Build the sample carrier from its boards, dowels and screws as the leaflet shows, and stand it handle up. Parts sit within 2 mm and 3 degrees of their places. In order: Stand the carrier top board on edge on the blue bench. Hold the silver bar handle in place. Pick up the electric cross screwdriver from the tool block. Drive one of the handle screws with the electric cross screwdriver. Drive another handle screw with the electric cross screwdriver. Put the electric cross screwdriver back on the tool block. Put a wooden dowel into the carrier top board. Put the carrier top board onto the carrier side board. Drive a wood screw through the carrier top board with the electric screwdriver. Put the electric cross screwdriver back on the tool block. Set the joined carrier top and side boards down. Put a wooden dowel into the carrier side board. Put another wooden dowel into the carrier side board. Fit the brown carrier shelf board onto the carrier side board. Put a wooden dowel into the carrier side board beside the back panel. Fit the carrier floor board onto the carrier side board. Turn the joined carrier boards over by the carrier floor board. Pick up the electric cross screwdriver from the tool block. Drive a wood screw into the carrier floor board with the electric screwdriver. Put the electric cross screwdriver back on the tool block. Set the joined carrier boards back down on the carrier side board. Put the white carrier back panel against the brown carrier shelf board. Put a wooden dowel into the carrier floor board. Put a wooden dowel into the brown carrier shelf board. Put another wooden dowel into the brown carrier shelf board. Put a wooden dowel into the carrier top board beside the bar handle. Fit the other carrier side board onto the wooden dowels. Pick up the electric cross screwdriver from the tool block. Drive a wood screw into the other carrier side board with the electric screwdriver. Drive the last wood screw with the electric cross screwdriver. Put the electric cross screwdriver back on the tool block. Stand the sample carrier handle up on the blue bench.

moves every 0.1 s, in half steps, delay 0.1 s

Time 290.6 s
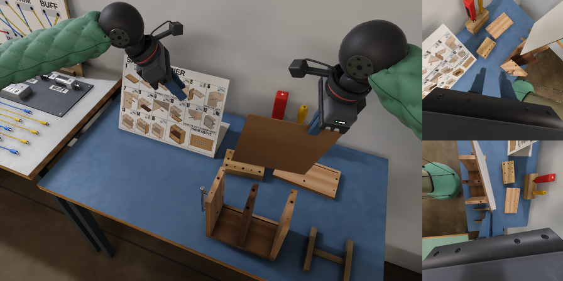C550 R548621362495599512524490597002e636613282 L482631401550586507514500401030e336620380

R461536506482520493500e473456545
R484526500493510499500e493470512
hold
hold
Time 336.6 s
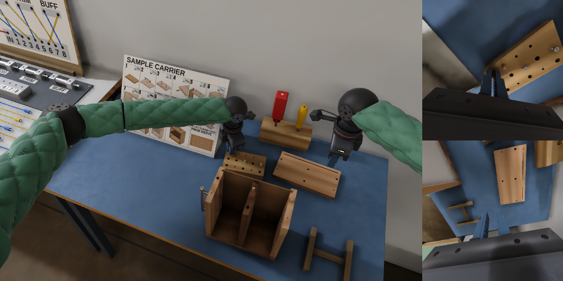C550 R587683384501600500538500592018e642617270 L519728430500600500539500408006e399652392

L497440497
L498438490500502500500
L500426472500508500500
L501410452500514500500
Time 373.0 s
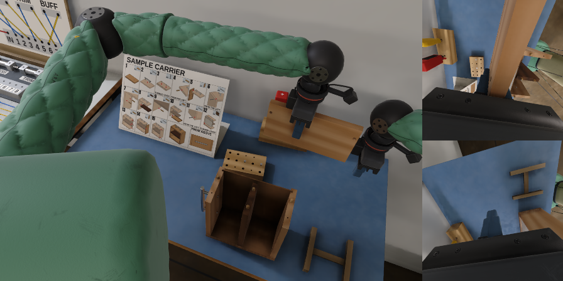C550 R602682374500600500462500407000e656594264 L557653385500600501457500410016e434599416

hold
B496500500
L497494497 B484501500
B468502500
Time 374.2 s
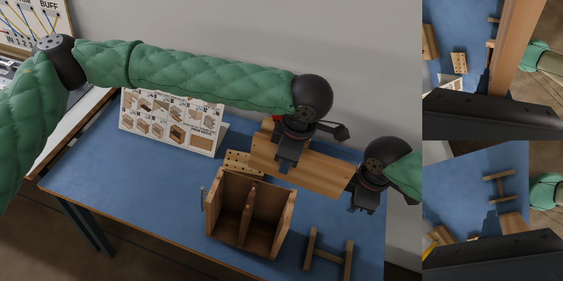C550 R590683348500600500462500407000e644595239 L545653360500600500457500410016e422600389

hold
hold
hold
hold
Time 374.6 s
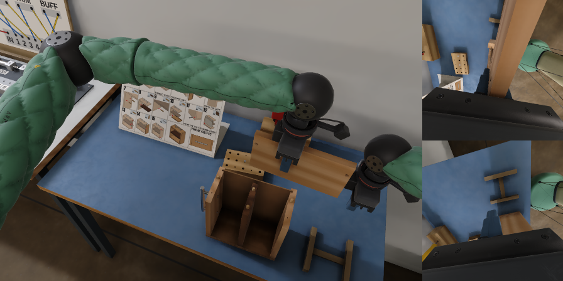C550 R590682348500600500462500407000e644594237 L544652359500600501457501410016e422599389

hold
hold
hold
R477486499500486500500 L472478537512480492500
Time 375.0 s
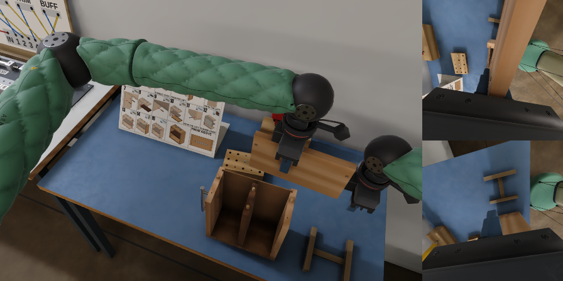C550 R590683348500600500462500407000e644594238 L545653359500600501457500410016e422600389

R456472497500474500500 L447458570523462482500
R444464498501468498500 L427446590529452477500
R448468500501466498500 L430450587529452477500e418474502
R452472502500466500500 L439454582527450473500e426478498
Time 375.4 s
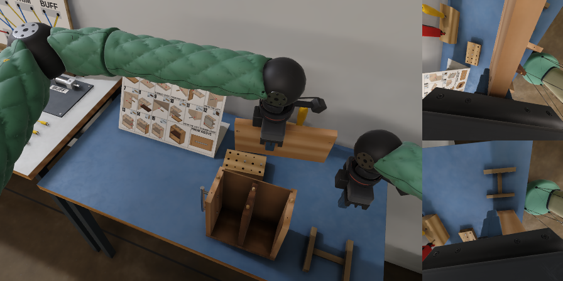C550 R581677348500600500482500402000e643592241 L533644376510597520488522403016e403593390

R453472503499466502500 L446460577527448471500
R456472503500468500500 L453470562523450467500
R452472502500468500500e486484538 L455474548521450463500
R449470502500468500500 L460480529518454460500
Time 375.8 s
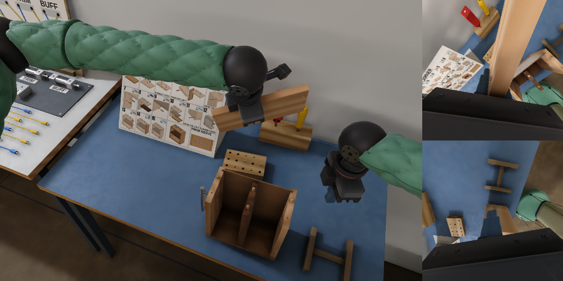C550 R572672348500600500506500400000e641589246 L523638390520588542530535411016e387592390

R446468502500466500500 L465484517516456456500
R448470500500466500500 L472490505514456452500
R450470500500468500500 L477496496511458449500
R452472502500468500500 L482502487508462447500e473552498
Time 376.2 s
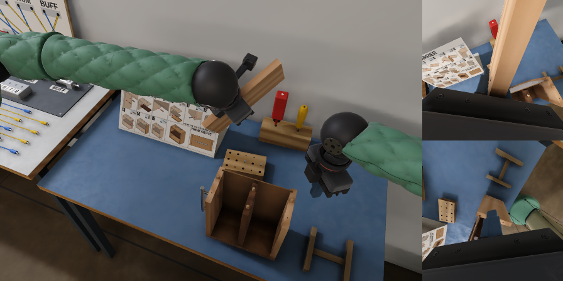C550 R561666349500600500530500405000e639586252 L517637392532574559567526431016e377600389

R452472502500466500500 L484504482505464447500
R452470502500468500500e481484541 L488506474504466446500
R450470500500468500500e480484543 L490512465502466444500
R449470502500466500500e480486543 L492514460501468443500
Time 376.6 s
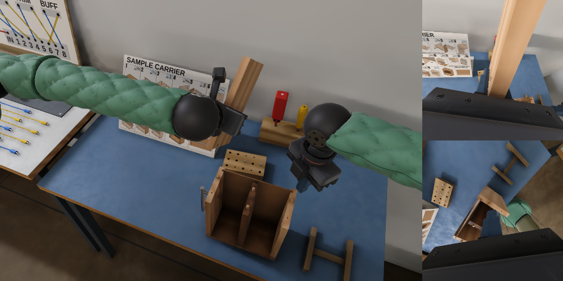C550 R552661350500600500552500414000e636582258 L515639388541558570587497451016e373612389

R449472502500466500500e480490543 L496516455499470442500
R449470502500468500500 L498518449497472441500
R450470500500468500500 L501522443497472441500
R450472500499468502500 L503528434497474441500e539614488
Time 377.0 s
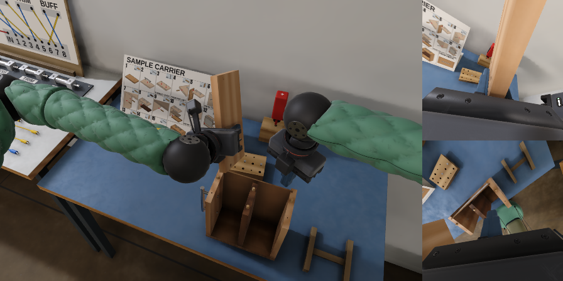C550 R541655350500600500571500429000e632579265 L514643378546540579586459471016e377631388

R450470500500466500500 L507530425497476438500e550612484
R452472502500466500500 L512534417496478439500e562614479
R452472502500468500500 L516538409494478438500e571624471
R451474503500468500500 L517544402493480440500e577630460
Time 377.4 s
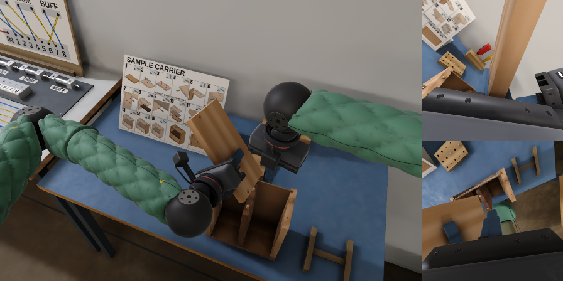C550 R532650351500600500586500448000e628576272 L517651361546523586563424486016e390656384

R452480502500468500500 L519544399493482440500e578628450
R463500500500476500500 L518544400495484441500e576618443
R477516499500486500500 L518544400496484442500e575610438
R488516498 L517544405496484445500e570606431
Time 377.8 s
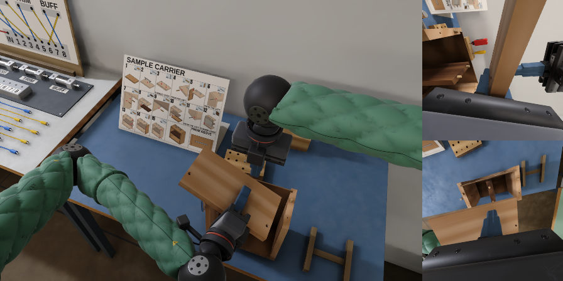C550 R524650351501600500593499464000e625576278 L521661340542508591525403496016e408681372

L516538412495484449500e558606421
L510528435497490463500e534586432
L502510470498496483500
hold
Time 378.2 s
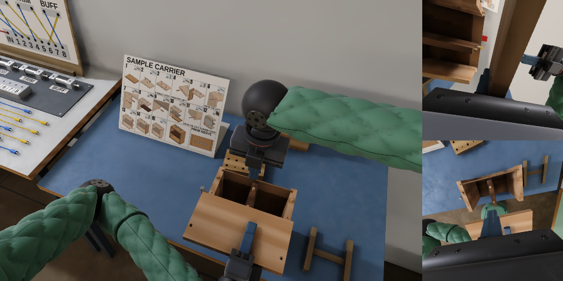C550 R525651351500600500594500465000e624576278 L524667328535500594500400500016e417696360

hold
hold
hold
L500496497502500501500
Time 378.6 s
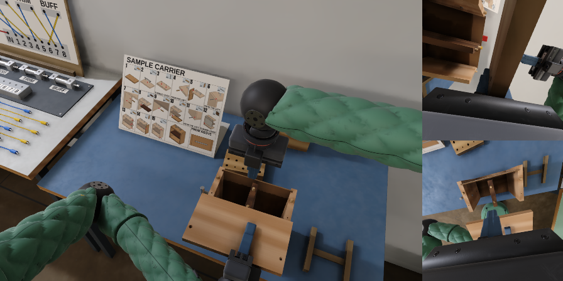C550 R524651351500600500594500465000e624576278 L523667328535500594499400500016e417698359

R497498495 L500496497
R497498495
hold
hold
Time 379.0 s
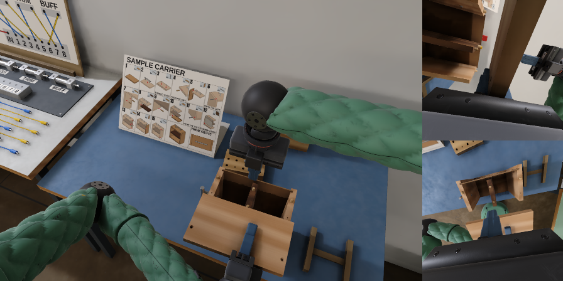C550 R524651351500600500593500464000e625576278 L524667328535500594500400500016e417698360

hold
L514496540e466526482
L530496582e444554458
L532500602e441568443
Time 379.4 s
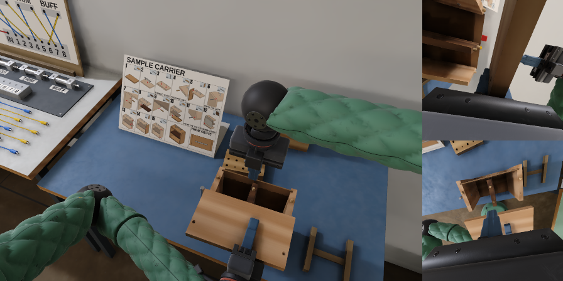C550 R524651351500600500594500465000e625576278 L527667336535500594500400500016e412703355

L530502595e456566437
L528506588e470560439
L527512577e480554439
L516526553e484546445
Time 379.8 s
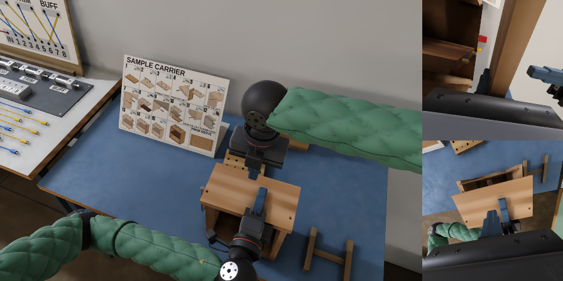C550 R524651351500600500593500464000e625576278 L534668355535500594500400500016e406716343

L507536529e482530462
L501526511
L497508503
hold
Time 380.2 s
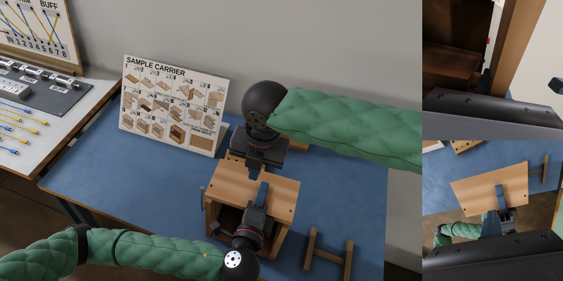C550 R524651351500600500593500465000e625576278 L535674359535500594500400500016e403720338

hold
L500506497
L498514499
L497514497502500501500
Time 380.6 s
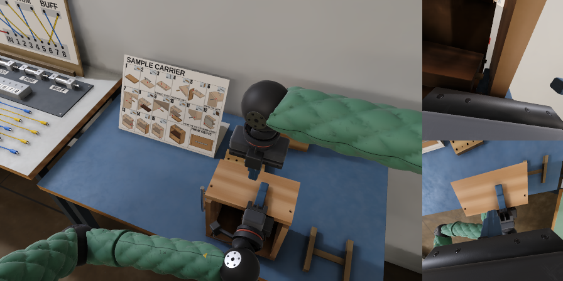C550 R524651351500600500593500465000e625576278 L535676359535500594500400500016e402721337

L496508499
L497506497
L498504499
hold
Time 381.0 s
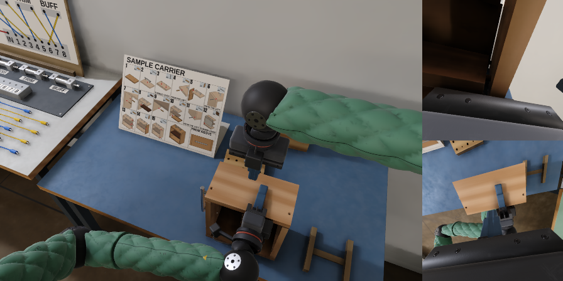C550 R524651351500600500593500465000e625576278 L535678359536499593500400499016e401721336

L498500499
hold
hold
R501526511 L498502499
R506556524e498534522 L498504499499500502500
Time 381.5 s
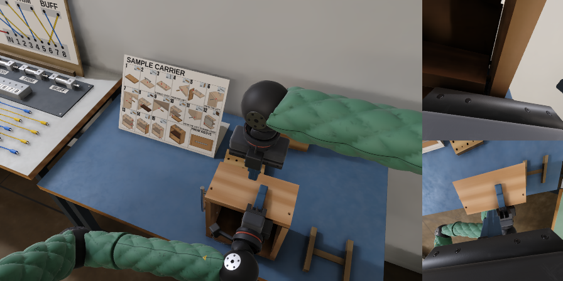C550 R525653352500600500593500465000e625578279 L535678359536499593500400499016e401721336

R508572528e494536526
R508570528
R507564526
R505562522
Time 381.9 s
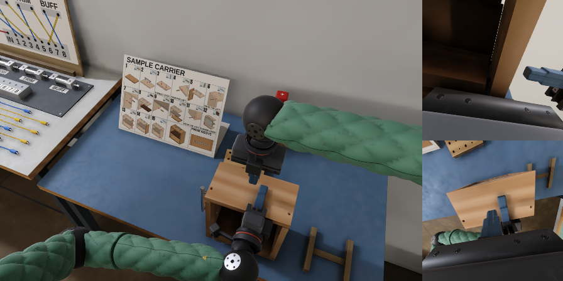C550 R527668358500600499593500465000e624585283 L535678359536500593500400500016e401721336

R503544513
R499532502
R498520499e495510509 L497504497
R497516497e496510507 L497506497e496496505
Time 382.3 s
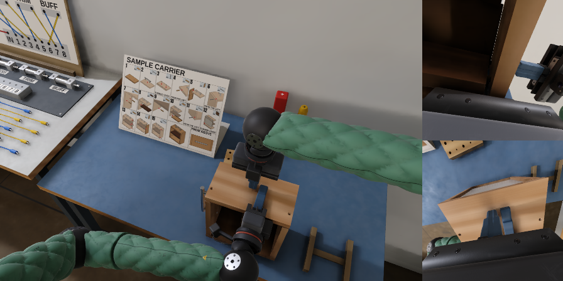C550 R527676359500600500594500465000e623589285 L535678359536500593500400500016e401721336

R497512500e501512506 L497508497
R497516500e499516507 L498508499
R497520500 L498508499
R497524500 L498510499
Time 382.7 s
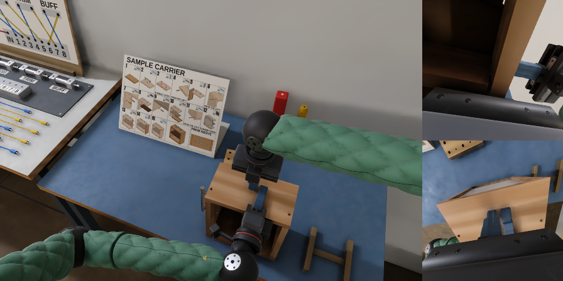C550 R527676359500600500594500465000e623589285 L535678359536500593500400500016e401721336

R497528500 L498510499
R497532500 L498510499
R497536500 L498510499
R497540500 L498512499
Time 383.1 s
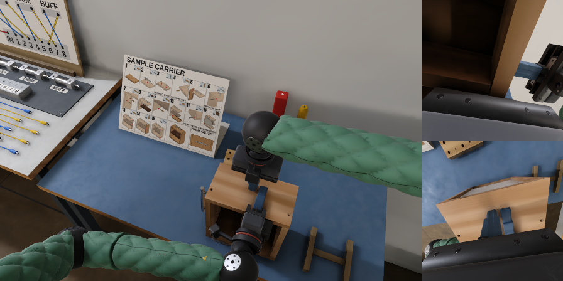C550 R527677359501600500594499465000e623590286 L535679359536500593500400500016e401721336

R498540499
hold
hold
R498528499 L498508499
R497518500 L498506499
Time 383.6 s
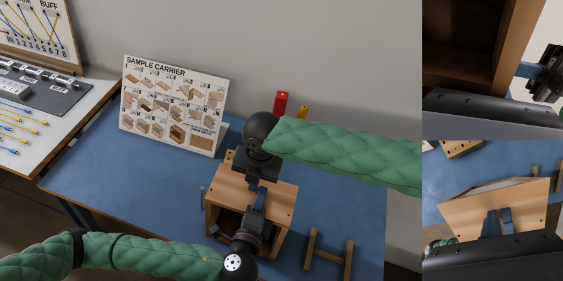C550 R527677359501600500594500465000e623590286 L535679359536500593500400500016e401721336

R497506500
R497496500 L497504497
R497484500e503492497 L497502497
R497476497e498488499 L497500497
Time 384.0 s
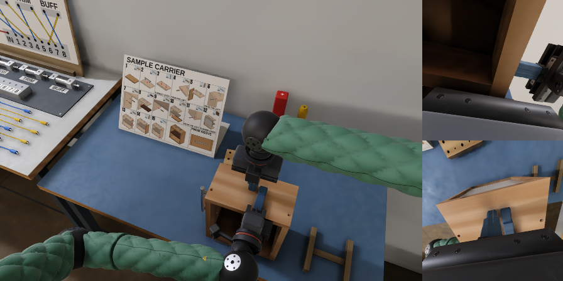C550 R528677360500600500594499465000e623590285 L535679359536500593500400500016e401721336

R497476495e498488499
Re499500502
hold
R496498499
